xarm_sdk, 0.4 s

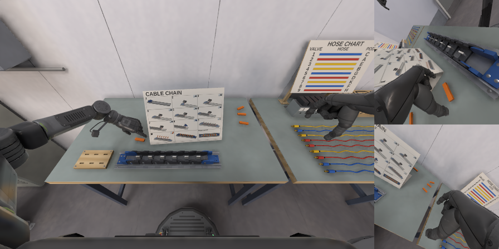R 328 -403 337, 0 0 -100, 100 0 0, 50, tips 15 3 124, 15 91 125, 7 44 74, -10 40 66, -22 39 59. L 503 281 57, 23 -5 -97, 20 98 -1, 59, tips 15 3 124, 15 -97 125, 6 -44 74, -10 -41 66, -22 -39 59. Base. Head 0 48. Camera 70 -1 625, 67 0 -74, 0 -100 0
right.set_servo_cartesian([327.8, -403.2, 336.7, -180.0, 0.1, 90.0])
right.set_gripper_position(439)
right.move_thumb(14.9, 2.8, 124.4)
right.move_index(15.3, 90.8, 125.5)
right.move_middle(6.6, 44.0, 74.1)
right.move_ring(-9.7, 40.2, 65.7)
right.move_little(-21.5, 39.3, 59.5)
left.set_servo_cartesian([502.7, 280.6, 56.8, -179.6, 13.6, 168.5])
left.set_gripper_position(522)
left.move_thumb(14.7, 3.4, 124.4)
left.move_index(14.7, -97.4, 125.4)
left.move_middle(6.5, -43.6, 73.9)
left.move_ring(-9.8, -40.6, 66.1)
left.move_little(-21.5, -39.4, 59.4)
base.move(0.0, 0.0, 0.0)
head.move(0.0, 48.0)

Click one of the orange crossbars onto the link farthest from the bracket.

right.set_servo_cartesian([327.7, -403.3, 336.7, -180.0, 0.1, 90.0])
right.move_thumb(15.0, 2.9, 124.4)
right.move_index(15.3, 91.3, 125.4)
right.move_middle(6.6, 44.0, 74.2)
right.move_ring(-9.8, 39.5, 65.1)
right.move_little(-21.4, 38.9, 59.8)
left.set_servo_cartesian([502.6, 279.8, 23.4, -180.2, 13.9, 168.9])
left.set_gripper_position(431)
left.move_thumb(14.8, -4.3, 124.5)
left.move_index(14.8, -89.2, 125.5)
left.move_middle(6.5, -43.7, 73.6)
left.move_ring(-9.8, -40.6, 66.2)
left.move_little(-20.8, -39.0, 59.4)
head.move(0.0, 47.9)
